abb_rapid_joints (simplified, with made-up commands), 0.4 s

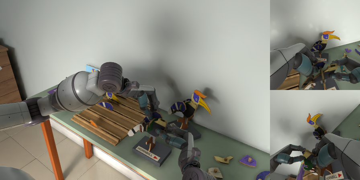R joints 39 31 -3 117 81 -43 57, 696 -136 137, 9 100 -1, 99 -9 -14, 1, tips 22 44 153, 34 63 155, 9 68 154. L joints 88 25 -50 118 36 -91 74, 723 -69 167, 5 -39 -92, -100 -4 -4, 0, tips 21 -47 153, 34 -67 155, 8 -68 155. Torso joints 347. Base. Camera 115 -422 697, 70 51 -51, 59 -80 1
T_ROB_R: MoveAbsJ [39.2,30.7,-3.5,117.4,80.9,-43.4,56.9], v10, fine, tool0;
T_ROB_R: g_MoveTo 1.0;
T_ROB_R: Set_thumb [21.5,44.2,153.2];
T_ROB_R: Set_index [33.6,63.4,154.6];
T_ROB_R: Set_middle [8.8,67.6,154.2];
T_ROB_L: MoveAbsJ [88.1,25.0,-49.8,117.7,36.0,-90.5,74.4], v10, fine, tool0;
T_ROB_L: g_MoveTo 0.0;
T_ROB_L: Set_thumb [20.6,-47.4,153.1];
T_ROB_L: Set_index [34.0,-67.0,154.7];
T_ROB_L: Set_middle [8.0,-67.9,154.8];
Set_torso [346.9];
Set_base [0.0,0.0,0.0];

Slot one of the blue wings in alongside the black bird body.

T_ROB_R: MoveAbsJ [39.2,30.7,-3.5,117.4,80.7,-43.4,57.0], v10, fine, tool0;
T_ROB_R: g_MoveTo 0.0;
T_ROB_R: Set_thumb [24.3,60.2,148.2];
T_ROB_R: Set_index [31.1,53.7,150.7];
T_ROB_R: Set_middle [8.1,61.7,151.3];
T_ROB_L: MoveAbsJ [88.1,24.9,-50.0,117.5,35.9,-90.9,74.3], v10, fine, tool0;
T_ROB_L: Set_thumb [26.3,-77.2,140.2];
T_ROB_L: Set_index [30.5,-52.3,148.6];
T_ROB_L: Set_middle [7.4,-53.1,147.5];
Set_base [-0.1,0.0,0.0];
